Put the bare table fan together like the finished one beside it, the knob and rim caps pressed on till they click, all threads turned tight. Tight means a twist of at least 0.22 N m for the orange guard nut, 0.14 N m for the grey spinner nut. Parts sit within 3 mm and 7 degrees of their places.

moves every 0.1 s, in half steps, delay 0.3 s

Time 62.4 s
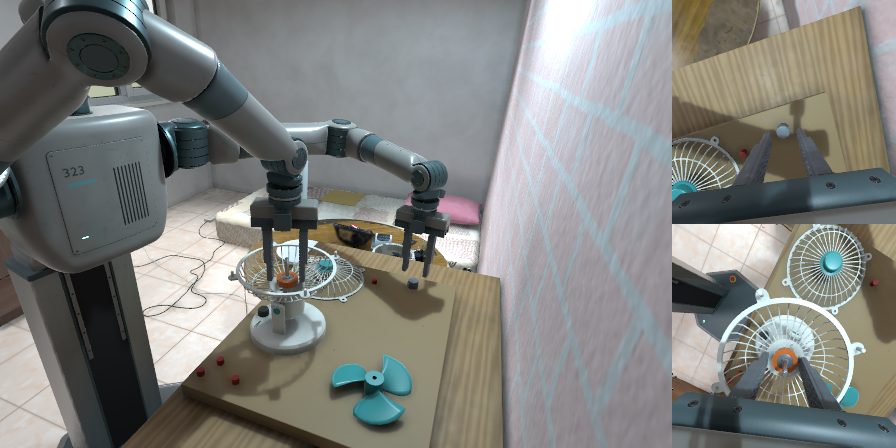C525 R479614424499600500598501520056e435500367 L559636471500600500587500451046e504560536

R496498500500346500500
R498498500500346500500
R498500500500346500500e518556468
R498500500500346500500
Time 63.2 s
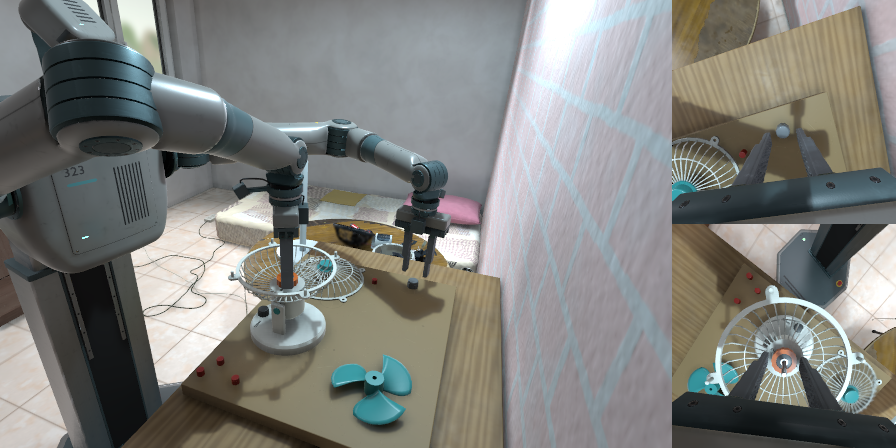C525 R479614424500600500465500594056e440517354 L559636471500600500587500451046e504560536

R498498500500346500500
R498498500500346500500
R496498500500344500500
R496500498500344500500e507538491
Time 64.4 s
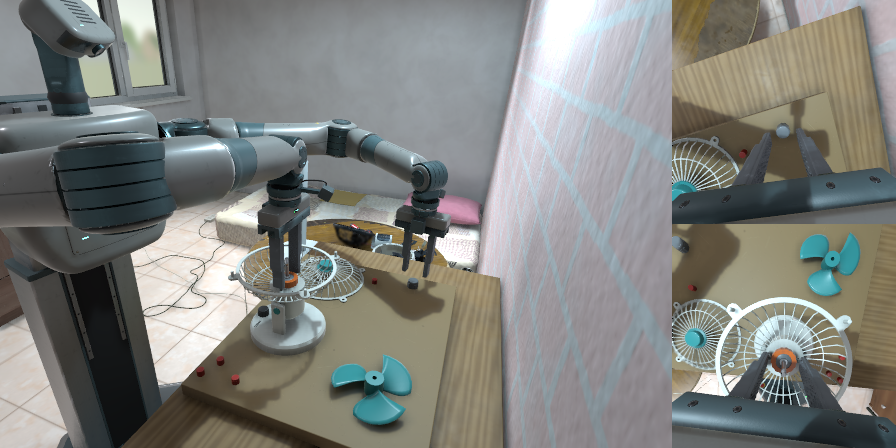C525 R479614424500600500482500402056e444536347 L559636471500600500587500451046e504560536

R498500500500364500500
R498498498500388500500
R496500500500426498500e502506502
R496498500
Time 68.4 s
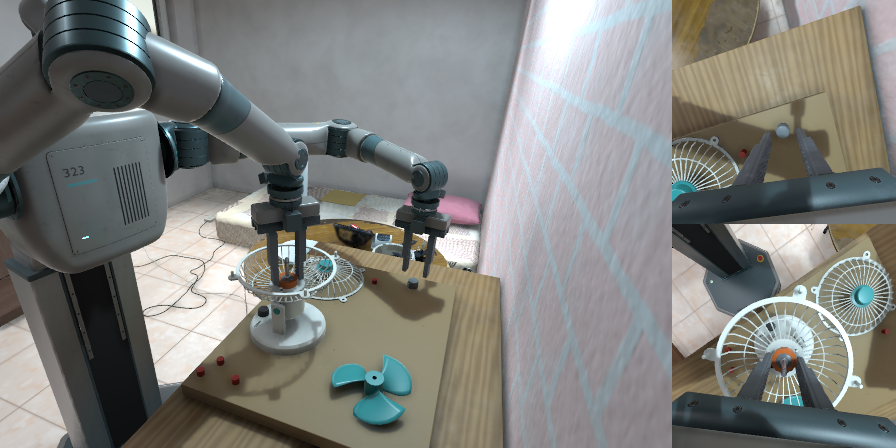C525 R479614424500600500596500527044e436502365 L559636471500600500587500451046e504560536

hold
hold
hold
R496498500500502500500
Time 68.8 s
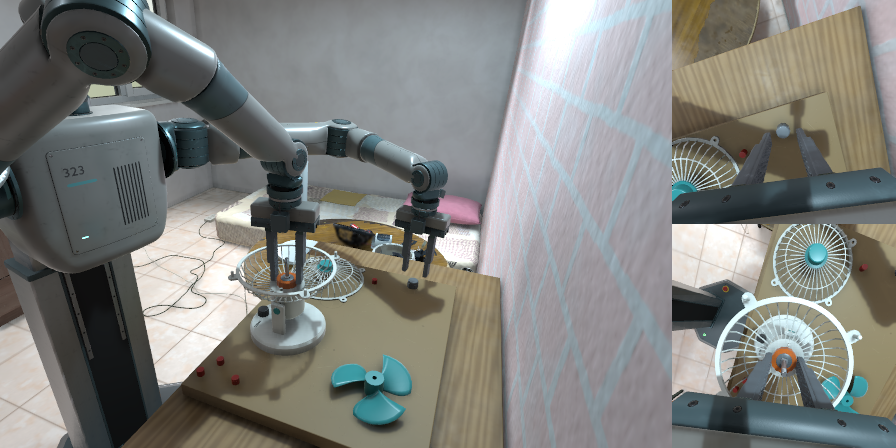C525 R479614424500600500598500479044e434497371 L559636471500600500587500451046e504560536

hold
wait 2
R496498500500484500513
R496498500500464500500
R496498500500432500500
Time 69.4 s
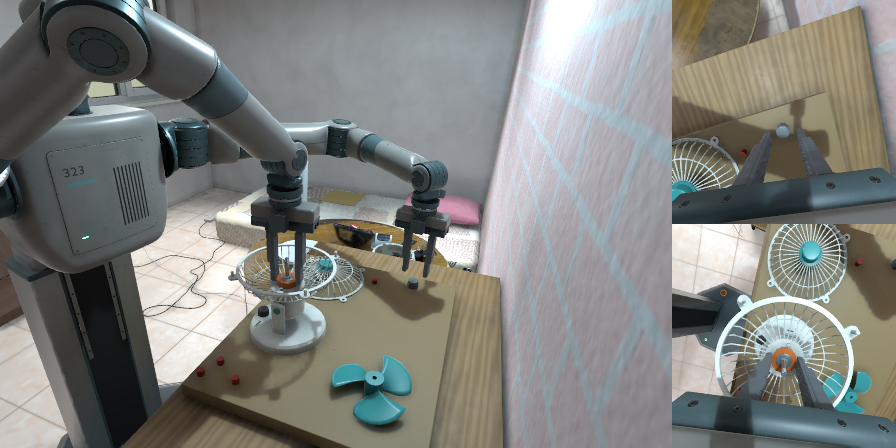C525 R479614424500600500597500477044e433496371 L559636471500600500587500451046e504560536

R498498500500404498500
R498498500500386498500
R498498500500378498500
R498498498500376500500
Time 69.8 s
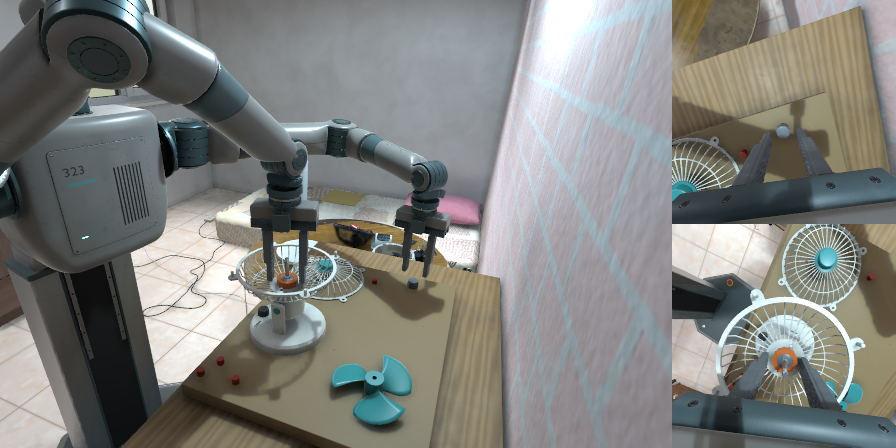C525 R479614424500600500600500508057e435499367 L559636471500600500587500451046e504560536

R498498500500376500500
R498498500500390500500
R498498500500408498500
R496498500500440498500
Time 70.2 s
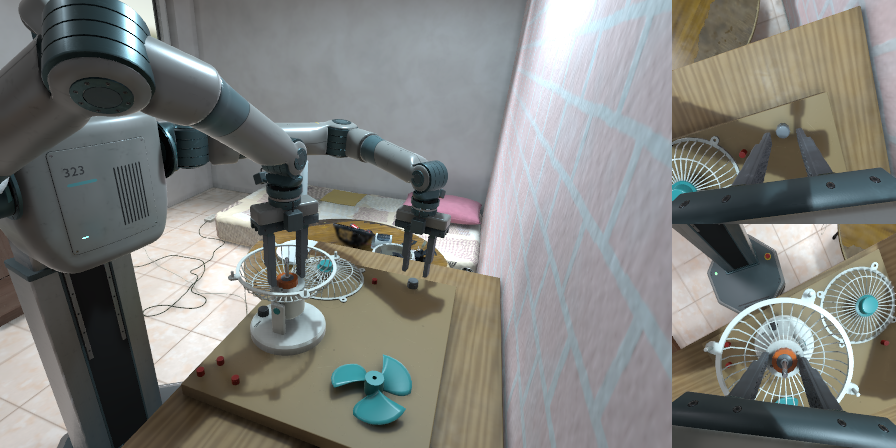C525 R479614424500600500572500569057e438507360 L559636471500600500587500451046e504560536

hold
hold
hold
hold
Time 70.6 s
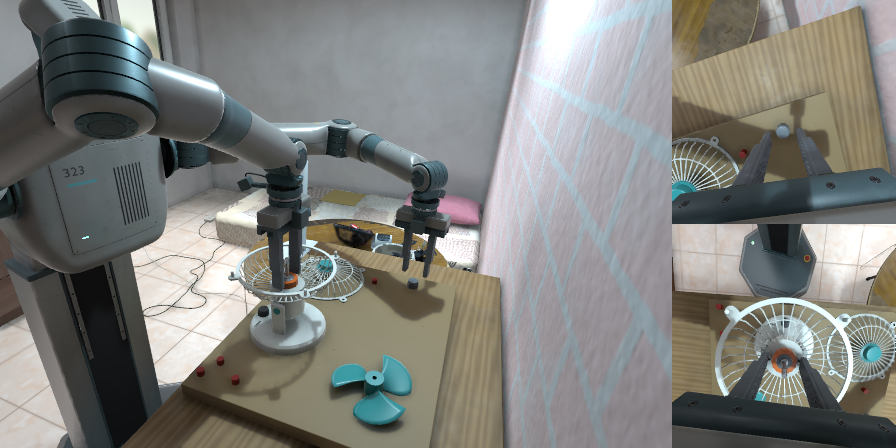C525 R479614424500600500538500592057e439511357 L559636471500600500587500451046e504560536

hold
R498498498500518500460
R498498498500540500460
R498498500500574500460
R496498498500602500490
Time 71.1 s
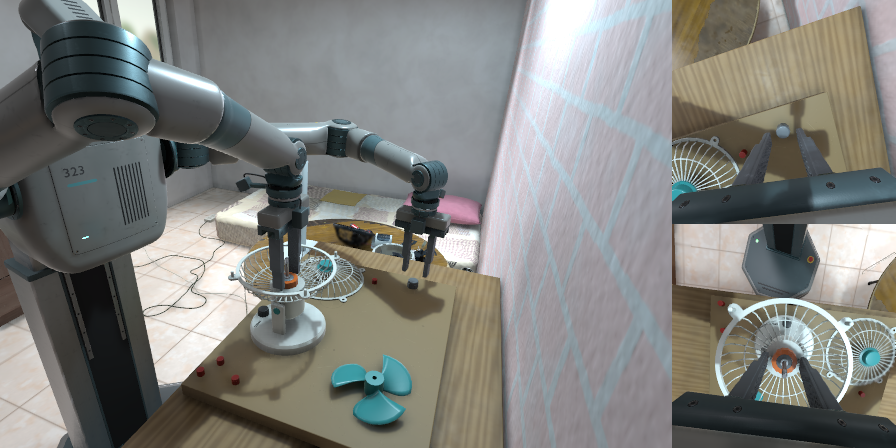C525 R479614424500600500538500593057e439511357 L559636471500600500587500451046e504560536

R496498498500608500490
R496498498500600500490
R496498498498578500500
R496498498498558500500
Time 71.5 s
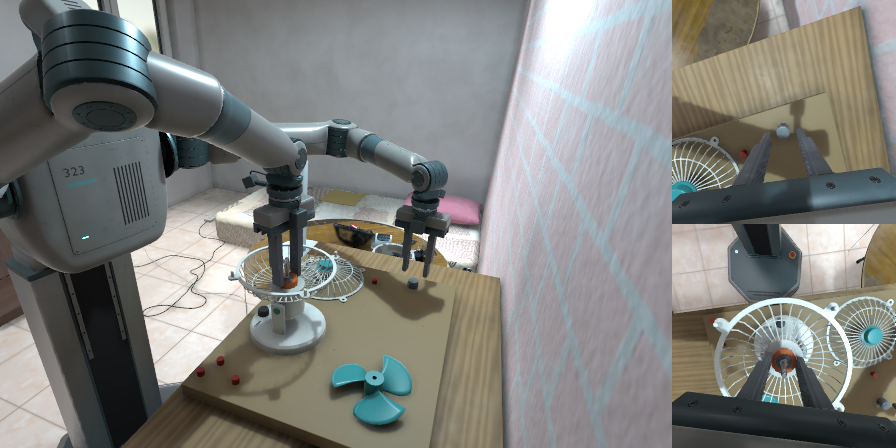C525 R479614424500600501571499570043e437507360 L559636471500600500587500451046e504560536

R496498498498536500500
hold
hold
hold
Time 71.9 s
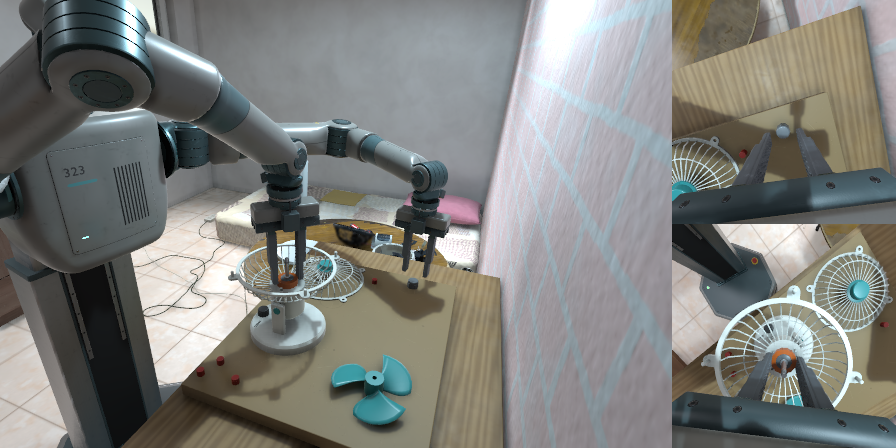C525 R479614424500600500594499534043e436503364 L559636471500600500587500451046e504560536

hold
R496498498500510500500e501498508
R496498498500514500500e501496510
R496498498500514500500
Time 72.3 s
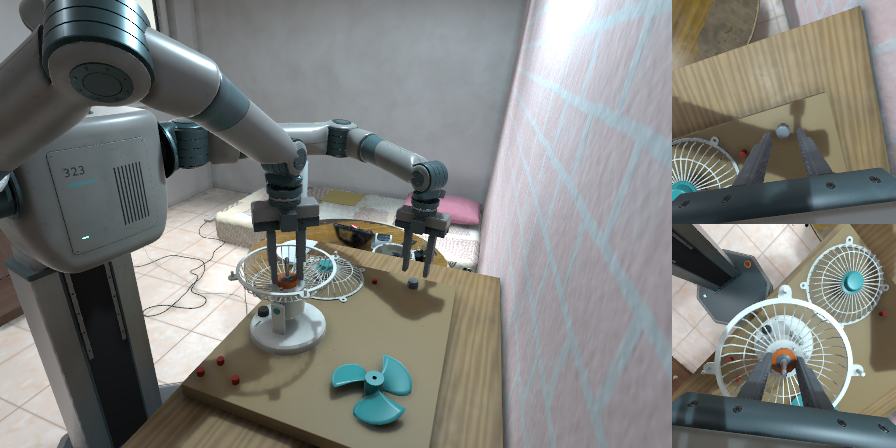C525 R479614424501600500596499530043e436502364 L559636471500600500587500451046e504560536

hold
hold
hold
R496496498500504500513
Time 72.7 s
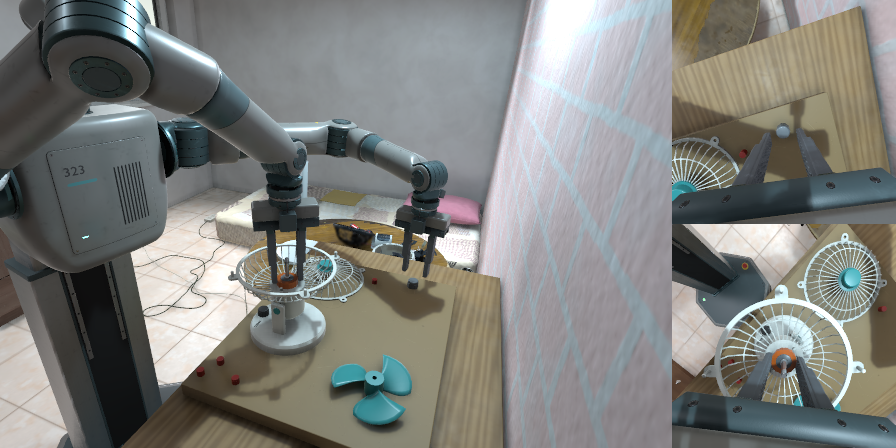C525 R479614424500600500597500525043e436501365 L559636471500600500587500451046e504560536

hold
R496494498
R496494500
R498484500
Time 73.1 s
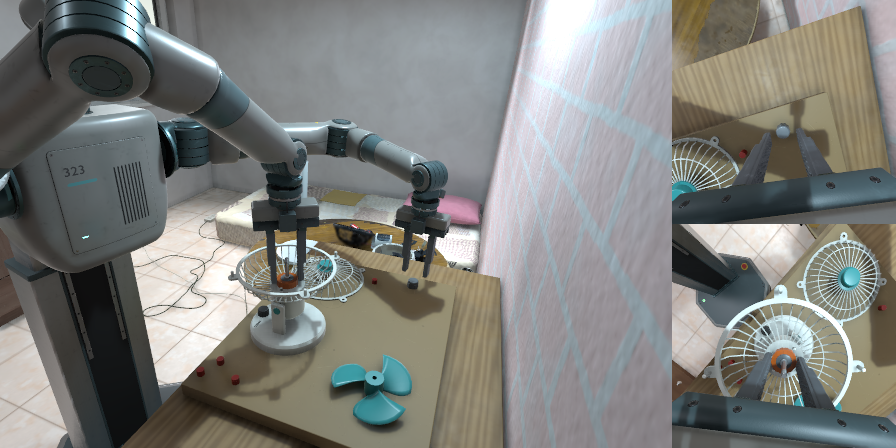C525 R479614424500600500597500524056e435501365 L559636471500600500587500451046e504560536

R498468500
R498438500
R500410496
R512386483
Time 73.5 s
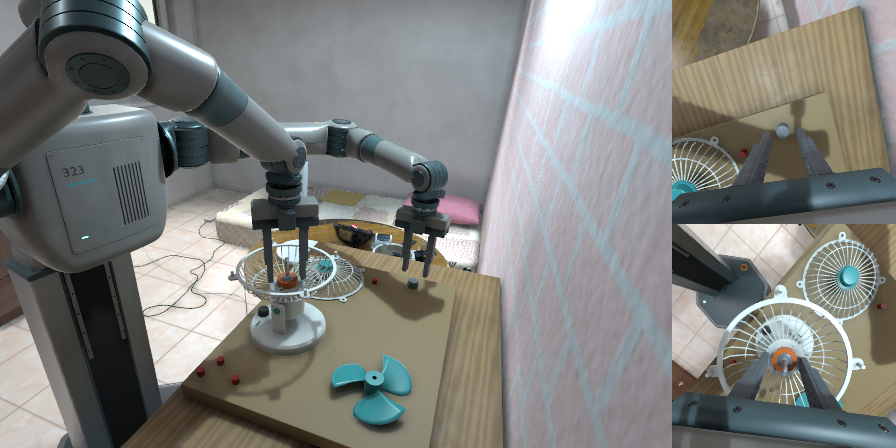C525 R479612424500600500597500523056e435500365 L559636471500600500587500451046e504560536

R530378467
R559404440
R584448417
R600500403
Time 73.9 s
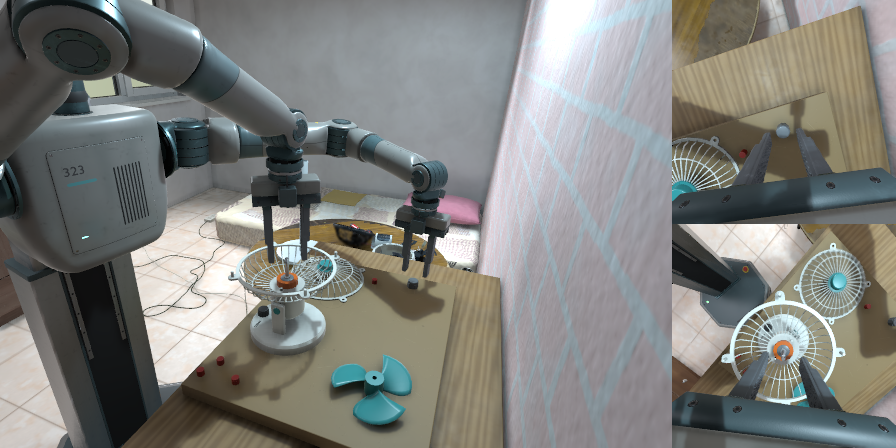C525 R481596422501600500597499523056e430494362 L559636471500600500587500451046e504560536

R604540399
R602564399
R600576403
R597586404
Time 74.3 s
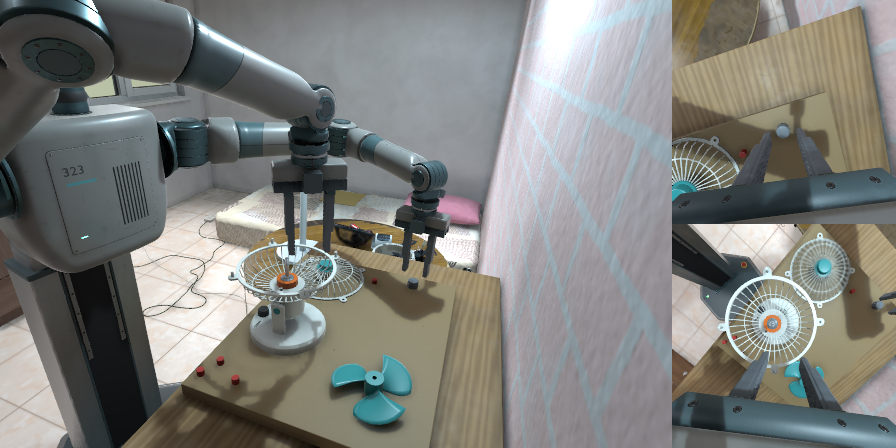C525 R496592408500600501597500523056e432500356 L559636471500600500587500451046e504560536

R593594410
R586606415
R575614424
R557616444
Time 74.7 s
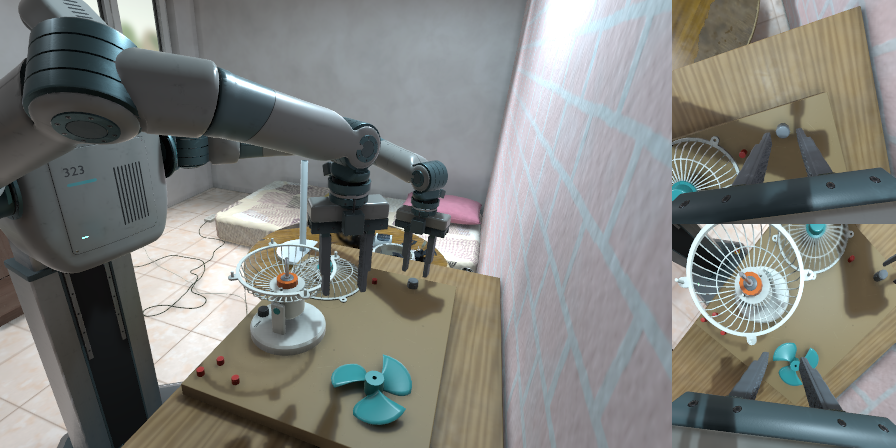C525 R512605393499600501597500523056e439515353 L559636471500600500587500451046e504560536

R536608464498500498500
R518588482
R507566493
R500540498
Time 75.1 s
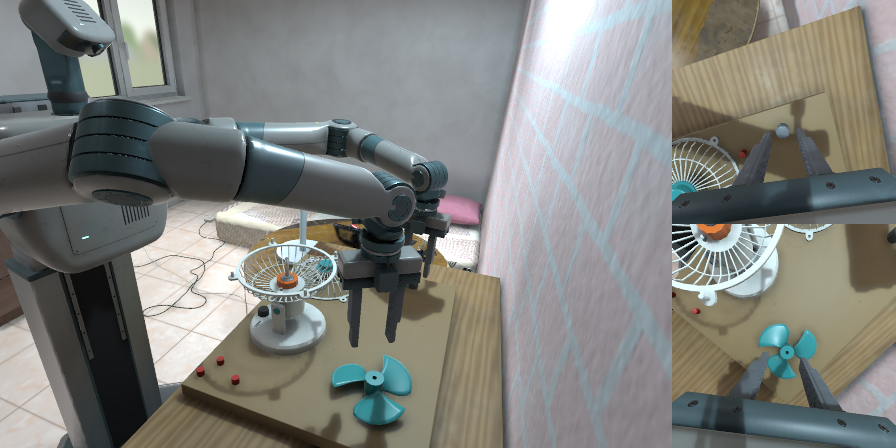C525 R523623382499600501597501523056e445533353 L559636471500600500587500451046e504560536

R498524500
hold
hold
hold
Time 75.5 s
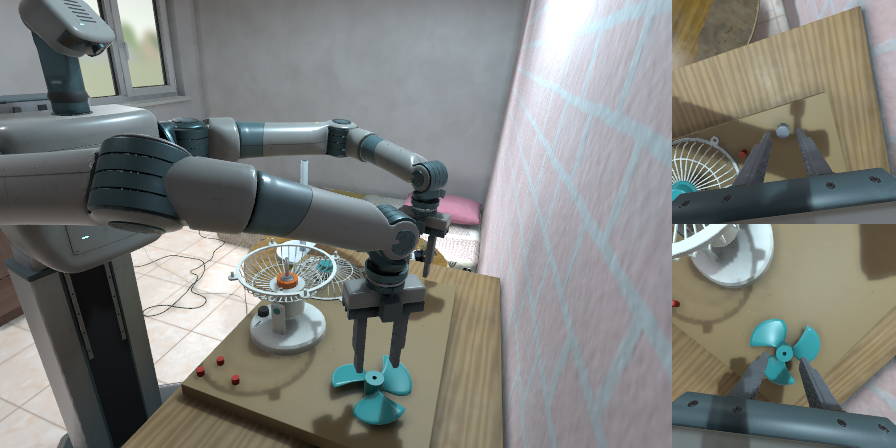C525 R524632381500600500597500523056e447539354 L559636471500600500587500451046e504560536

hold
R496514502500500500496
R498530502e506538505
R498540502e508550503
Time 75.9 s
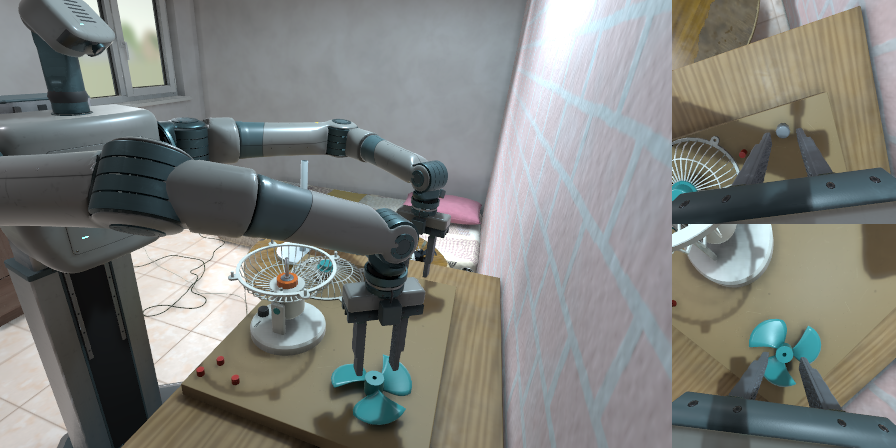C525 R524633381500600500597500523056e447539354 L559636471500600500587500451046e504560536

R498540502
R496530500
R496518500
hold
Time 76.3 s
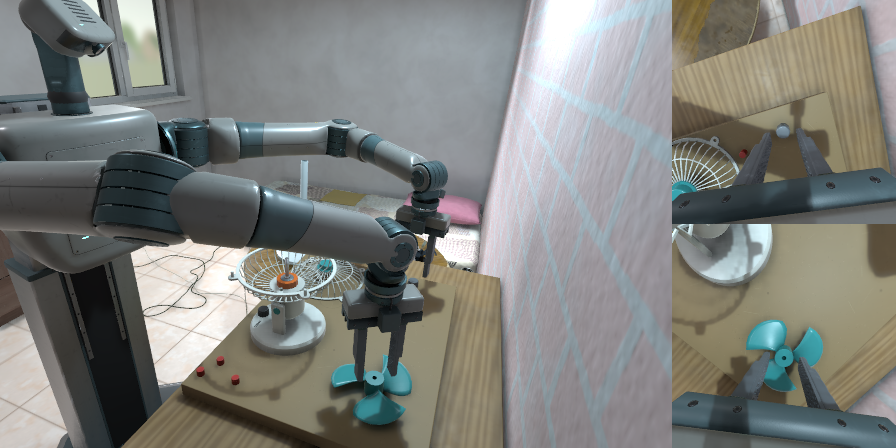C525 R524639382500600500597500523052e448544354 L559636471500600500587500451046e504560536

hold
hold
R496498500500500500460
R496498500500500500460
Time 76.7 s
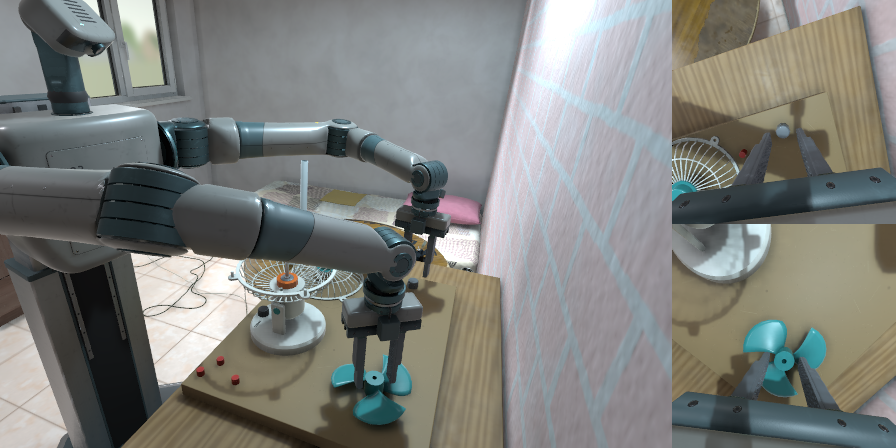C525 R524641382500600500597500523052e448546354 L559636471500600500587500451046e504560536

R496498500500500500460
hold
R498496500
R496482500
R496464500
R496434500
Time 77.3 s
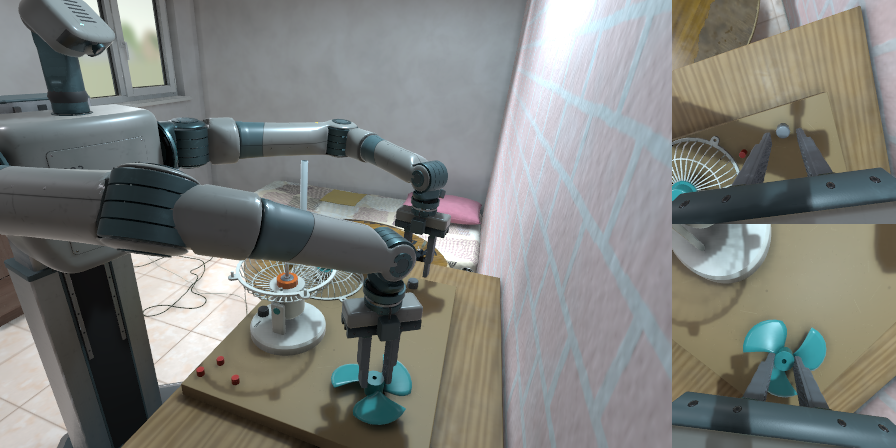C525 R524641382500600500597500523035e448546354 L559636471500600500587500451046e504560536

R496408500
R494378501500504500500
R491358505
R480348516500506500500
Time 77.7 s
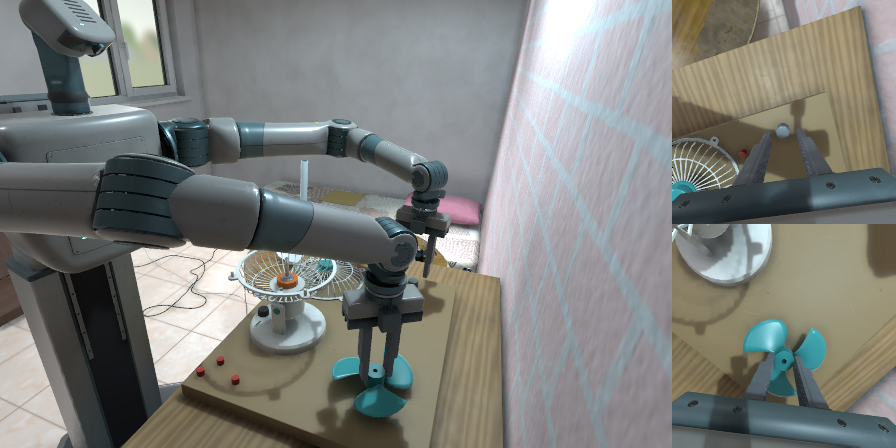C525 R524633382500600500597500523035e447541353 L559636471500600500587500451046e504560536

R467348526500508500500
R449356542500508500500
R431370559500508500500
R413392577500508500500
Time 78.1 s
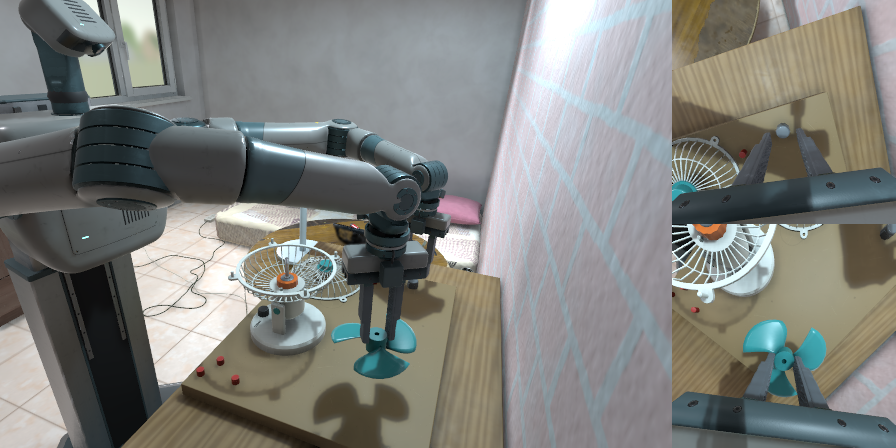C525 R522610384500600500598500520035e443526353 L559636471500600500587500451046e504560536

R399412587500510500500
R390434596502510502500e460416516
R384450601502508502500e461424522
R379464605502508502500
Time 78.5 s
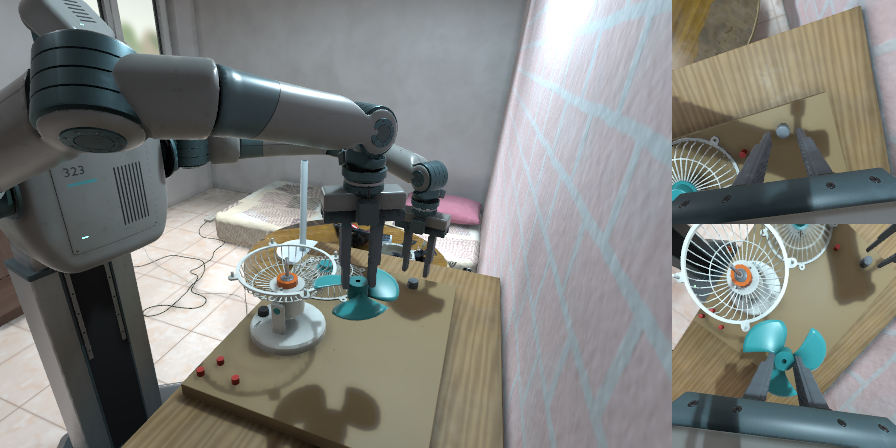C525 R511591395501600499599499515035e436510352 L559636471500600500587500451046e504560536

R379476605502508502500
R388492596
R404506584502506502500
R429524560
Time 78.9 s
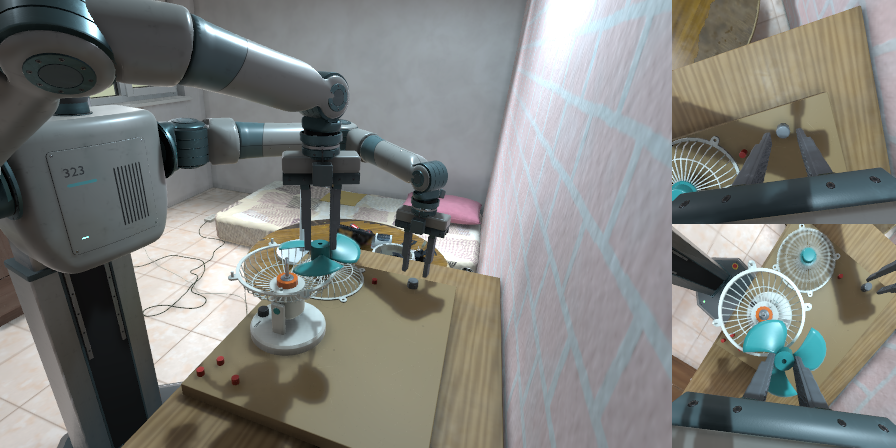C525 R492584411501600499599499510035e429496356 L559636471500600500587500451046e504560536

R455534539
R476536519
R489530507
R494520501
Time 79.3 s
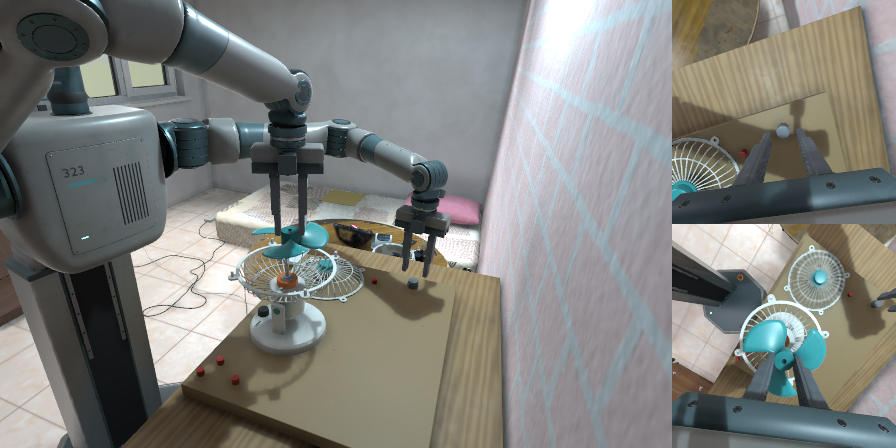C525 R480587423500600500600500508035e427492361 L559636471500600500587500451046e504560536

hold
R496504500
hold
hold
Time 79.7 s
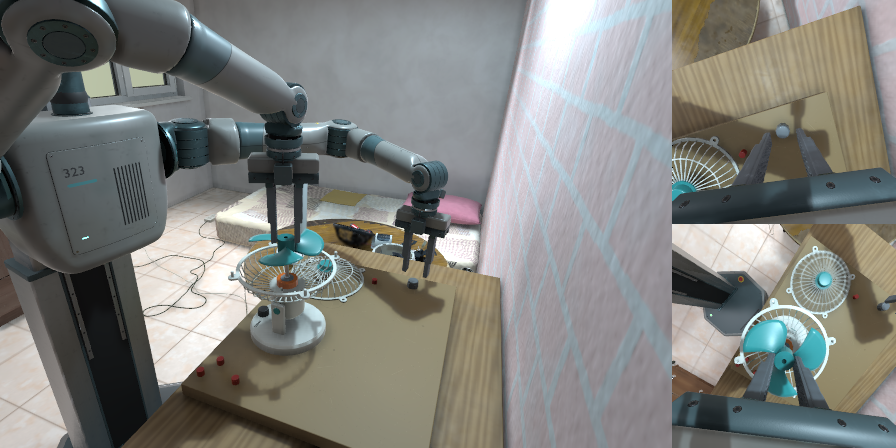C525 R479591424500600500600500507035e429493361 L559636471500600500587500451046e504560536

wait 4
R498506498
R498512498
R498516498
R498516498
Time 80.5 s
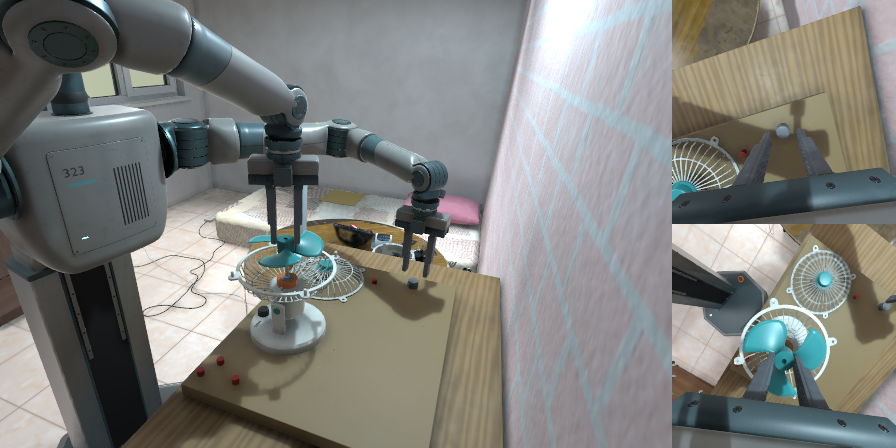C525 R479592424500600500600500508035e429493361 L559636471500600500587500451046e504560536

R498512498
R498510500
hold
R496502500
